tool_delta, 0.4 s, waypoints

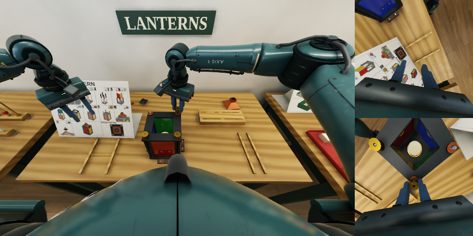R 2 350 364, 0 100 -1, -86 0 51, 22. L -339 313 293, 0 100 -1, -70 0 -72, 40. Base. Head 0 49. Camera 566, 0 75 66, 100 0 0

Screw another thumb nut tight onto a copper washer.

R502500509500500500478 L500500500 B500500500
